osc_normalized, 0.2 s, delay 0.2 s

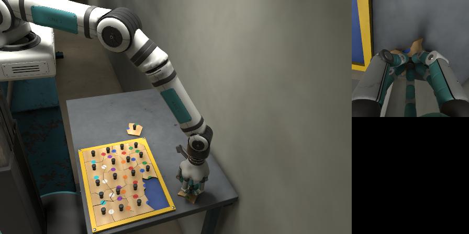R 572 -359 875, 0 0 -100, 78 -62 0, 21, tips 0 -19 146, 17 -6 147, 11 15 147, -11 15 147, -18 -6 147. Base. Camera 219 -977 1751, 31 73 -62, 94 -32 9

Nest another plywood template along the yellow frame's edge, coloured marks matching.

[0.001, 0.002, 0.006, 0.000, 0.000, 0.000, 1.00, 0.000, 0.023, -0.008, -0.022, 0.005, -0.014, -0.010, -0.023, -0.015, 0.012, -0.017, -0.017, 0.023, 0.007, -0.015, 0.000, 0.000, 0.000]
